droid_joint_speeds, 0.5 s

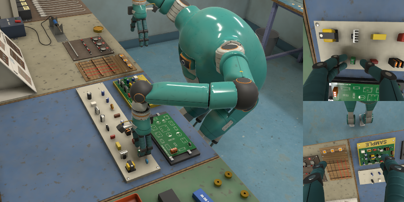R joints 144 64 -70 119 125 -98 1, 362 -86 207, 0 0 -100, 0 100 0, 126, tips 0 -75 146, 12 74 147, -12 74 147. L joints 115 93 -83 99 -80 85 -54, 519 392 31, 0 4 -100, 7 -100 -4, 29, tips 0 24 145, 12 -22 147, -12 -23 147. Torso joints 329. Base. Camera 802 1104 834, -32 -72 -61, -93 37 5

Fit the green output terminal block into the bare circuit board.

[0.00, 0.00, 0.00, 0.00, 0.00, 0.00, 0.00, 0.00, 0.000, 0.000, 0.000, 0.000, 0.000, 0.000, 0.000, 0.000, 0.000, -0.01, 0.00, 0.00, 0.00, -0.01, -0.01, -0.02, 0.84, 0.000, -0.009, 0.000, 0.000, 0.010, 0.000, 0.000, 0.011, 0.000, 0.000, 0.000, 0.000, 0.000]
